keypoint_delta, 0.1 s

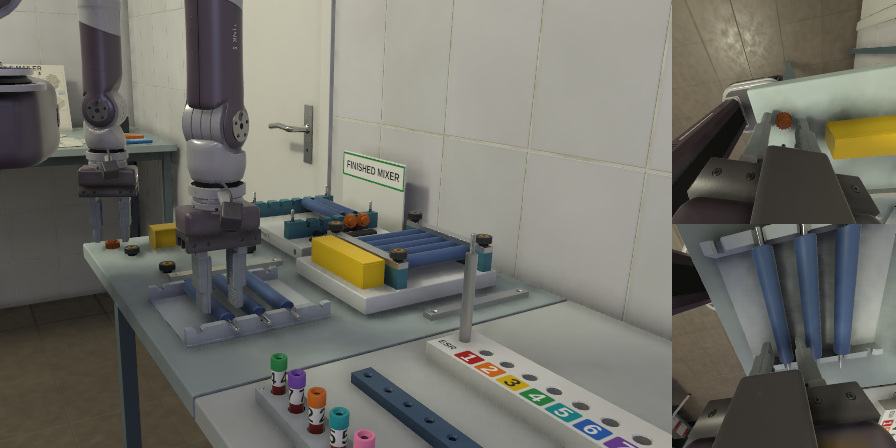R -142 300 747, 0 100 0, 86 0 52, 33. L -397 314 1079, 0 100 -1, 98 1 20, 36. Base. Camera 339, 1 25 97, 100 -3 0

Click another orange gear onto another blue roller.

R500512500500499500500499500 L500509500500500500500500500 B500500500
